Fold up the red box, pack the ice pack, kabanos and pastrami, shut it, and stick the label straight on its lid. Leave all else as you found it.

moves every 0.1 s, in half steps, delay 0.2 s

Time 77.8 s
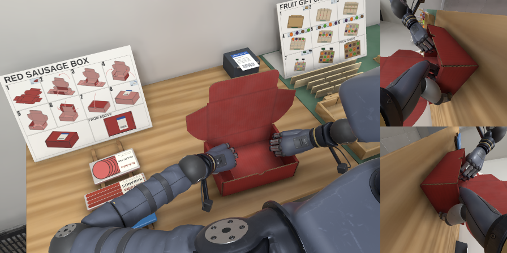C548 R566703406479579557405497469006t513537624i521558624m504558625r487559621l472558610e674641378 L514699390486579560404503473045t515483624i521421625m504423625r487425622l472423609e439647305

L494504501t500493499i500507500
Lt500493499i500508499m500503500l500502500
L496504499t501492499i500508499m500503500r500502500l500502500
L496504499t501490499i500507499m500503500r500502500l500503500
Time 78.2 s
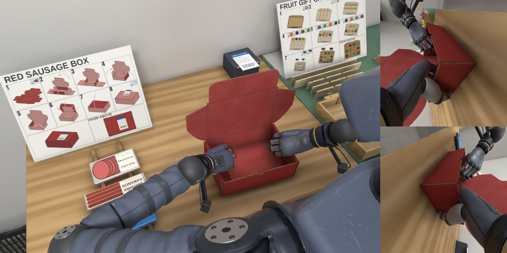C548 R566703406479579557405497469006t513537624i521558624m504558625r487559621l472558610e674641378 L513699390485579560404503473037t515477623i521425625m504426625r487428622l472426609e439647304

L496502499t501490498i500507499m500503499r500503500
L496502499t501489498i500508499m500504499r500503500l500503500
L497502500t502489498i500509499m500504500
L496502499m500503500r500502500l500502500
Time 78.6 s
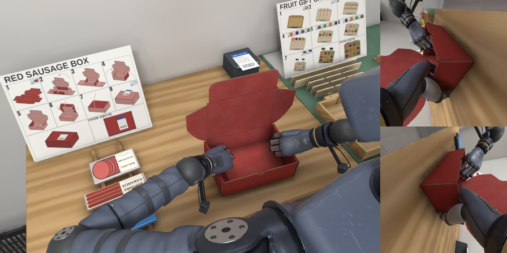C548 R566703406479579557405497469006t513537624i521558624m504558625r487559621l472558610e674641378 L512700390485579560404503473029t515473623i521428625m504430624r487431622l472428609e438646303

L496500499t502488497i500508498m500502500
L496500499t502489497i500508498
Lt502492498m500503500r500503500l500504500
L496500499i499509498
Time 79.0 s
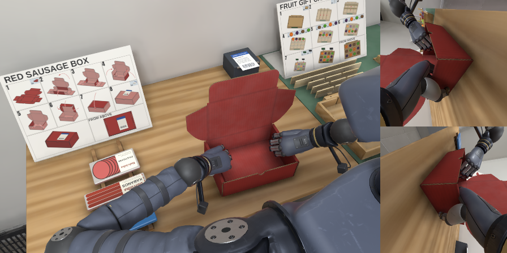C548 R566703406479579557405497469006t513537624i521558624m504558625r487559621l472558610e674641378 L511700390485579560404503473021t515468623i521432625m504433624r488433622l472431609e438646302

Rt499510497m500496498l499500500 Lt502489497i499511498m500504499
L496500499t502486496i499513497m500505499
Lt502483495i500514496m500505498
Rm500495498l501499500 Lt502481494i500517496m500507498r500502500l500501500
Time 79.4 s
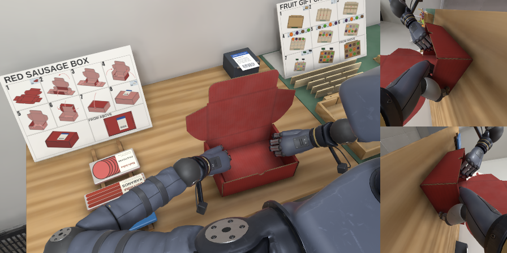C548 R566703406479579557405497469005t513538624i521558624m504558625r487559621l472559610e674641378 L510700389486579560404503473019t515467623i521431625m504434625r488436622l472434609e437645302

Lt502480493i499518495m500508497l500502500
Lt502479492i499519494m501509497r500502500
L496502502t503478491i499520494m501510497r500502500l501502500
Lt503476491r500502500
Lt503475490i499520493r500505498
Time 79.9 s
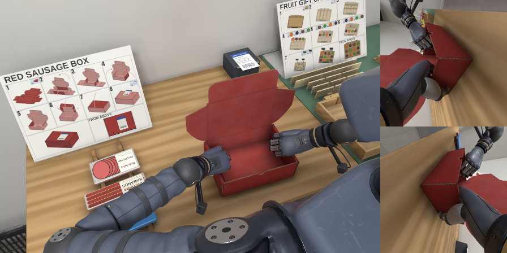C548 R566703406479579557405497469005t513538624i521558624m503558625r487559621l472559610e674641378 L510700389486579560404503473018t515466623i521432625m504435625r487437622l472436609e437645302

hold
Lt503472488i499522493m500511496r501505498l500501500
hold
hold
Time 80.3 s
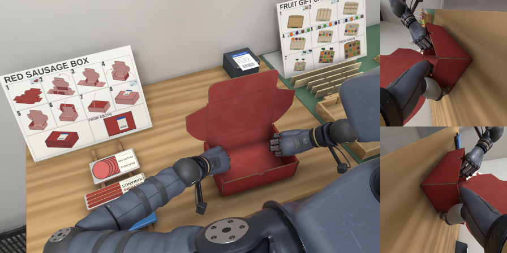C548 R566703406479579557405497469005t513538624i521558624m503558625r487559621l472559610e674641378 L510700389486579560404503473014t515465623i521435625m504437625r487439621l473437609e437645302

L502506501t503474488m500509497l500502500
Rm501496498l501498499 L504512501r500503499l500503500
L504518501
L503522500t505476489
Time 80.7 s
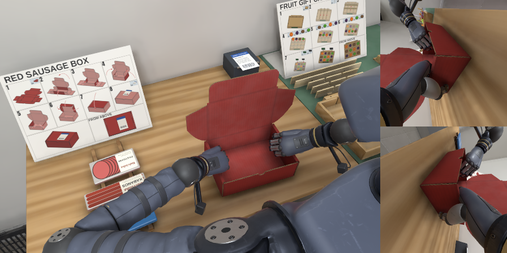C548 R566703406479579557405497469005t513537624i521558624m503558625r487559621l472558610e674641378 L509700389485579560404502473003t515461622i521442623m504442623r488441621l473439609e437645301

Rt500510496m500496498l500499500 Lt505474487m501506498r500502500
hold
hold
L503516502t505480492i500509497m500504499
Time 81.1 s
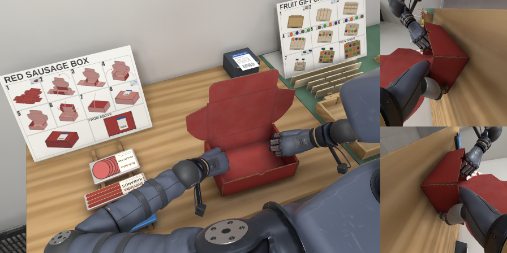C548 R566703406479579557405497469006t513537624i521558624m504558625r487559621l472558610e674641378 L509701389485578561404503473003t513461622i520442623m504442624r488441621l472440609e438646301

L503512502t505484494i500506498m500503499
L503516502t504487496i500505499r500502500
L503522502t504489497i500504499m500502500r500501500
L503524502t504490497i500503499m500501500
L502524501t504491497i500502499
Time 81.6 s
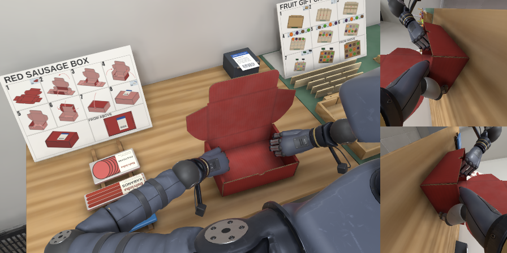C548 R566703406479579557405497469006t513537623i521558624m504558625r487559621l472558610e674641378 L509702389485578560404503473005t513462622i520442624m504442624r488441621l473441609e438646301

L502528501i500501500
L502530501t504492498r500501500
L500528500
Lt504492498
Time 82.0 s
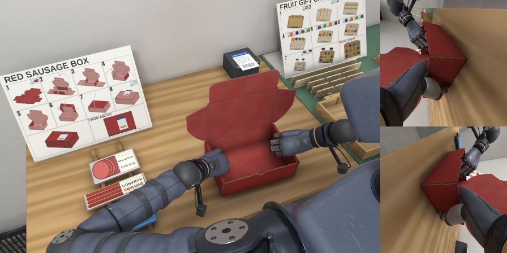C548 R566703406479579557405497469006t513537623i521558624m504558625r487559621l472558610e674641378 L510703389486579559404503473006t512463623i520443624m504442624r488442621l473441609e438646302

L499516502r500501500
L499506502
L499502502t503491498i500502500m500501500
L499502502r500502499
